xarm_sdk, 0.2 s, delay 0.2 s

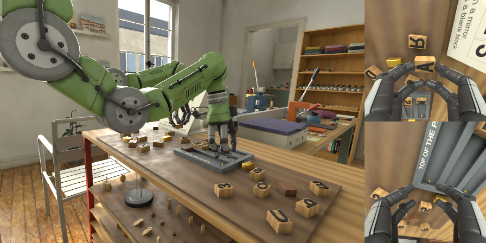R 515 -221 73, 11 -19 -98, 90 44 1, 44, tips 18 -30 147, 18 30 147, -18 29 147, -18 -29 147. L 614 144 77, 2 -17 -99, 99 11 0, 34, tips 18 24 146, 18 -26 147, -18 -8 141, -18 8 141. Base. Camera 42 -614 285, 60 78 -20, 80 -60 3
right.set_servo_cartesian([515.2, -220.6, 73.3, 179.4, 12.8, 115.8])
right.set_gripper_position(295)
right.move_thumb(18.0, -29.9, 147.1)
right.move_index(18.4, 29.8, 146.9)
right.move_middle(-18.4, 29.2, 146.7)
right.move_ring(-18.4, -29.2, 146.7)
left.set_servo_cartesian([614.4, 143.9, 77.5, -179.8, 9.8, 96.2])
left.set_gripper_position(231)
left.move_thumb(18.3, 24.0, 146.5)
left.move_index(18.4, -26.2, 146.8)
left.move_middle(-18.4, -7.7, 140.7)
left.move_ring(-18.4, 7.7, 140.7)
base.move(0.0, 0.0, 0.0)

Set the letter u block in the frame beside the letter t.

right.set_servo_cartesian([478.5, -317.2, 73.6, 180.3, 14.9, 129.3])
right.move_thumb(18.0, -29.8, 147.0)
right.move_index(18.4, 29.5, 146.9)
right.move_middle(-18.4, 29.2, 146.9)
right.move_ring(-18.4, -29.1, 146.9)
left.set_servo_cartesian([619.4, 54.3, 77.8, -179.8, 10.1, 96.2])
left.set_gripper_position(132)
left.move_thumb(18.3, 9.4, 141.3)
left.move_index(18.4, -4.4, 139.2)
left.move_middle(-18.4, -7.5, 140.6)
left.move_ring(-18.4, 7.5, 140.5)
base.move(0.1, 0.0, 0.0)
